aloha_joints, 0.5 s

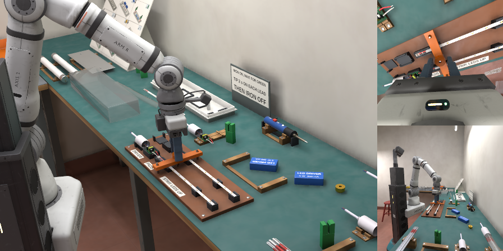R joints 95 10 120 0 50 165, 24 -412 51, 0 1 -100, -99 -17 0, 35. Torso joints 305. Base. Camera -1293 -430 761, 90 -1 -43, -5 -100 -8
[1.657, 0.174, 2.093, -0.002, 0.881, 2.885, 0.32, 0.305, 0.000, 0.000, 0.000]

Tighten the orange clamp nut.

[1.656, 0.175, 2.094, -0.005, 0.879, 2.485, 0.32, 0.305, 0.000, 0.000, 0.000]
